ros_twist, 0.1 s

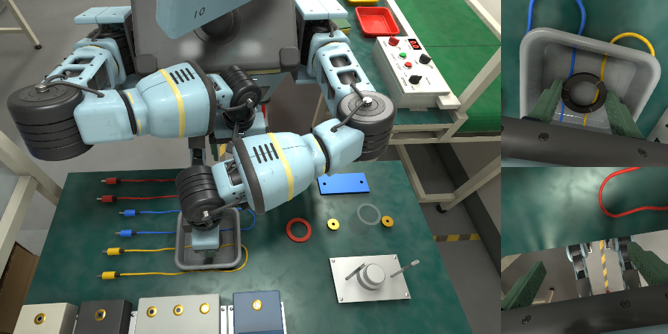R 305 33 47, 0 1 -100, 0 -100 -1, 110. L 506 -51 16, 0 -1 -100, 100 -5 0, 57. Base. Camera 739 -3 644, -55 8 -83, 11 99 2

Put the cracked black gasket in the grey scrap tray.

right_twist: {linear: {x: 0.000, y: 0.000, z: 0.000}, angular: {x: 0.00, y: 0.00, z: 0.00}}
right_gripper: {position: 0.110}
left_twist: {linear: {x: 0.000, y: 0.000, z: 0.000}, angular: {x: 0.00, y: 0.00, z: 0.00}}
left_gripper: {position: 0.068}
cmd_vel: {linear: {x: 0.000, y: 0.000}, angular: {z: 0.00}}
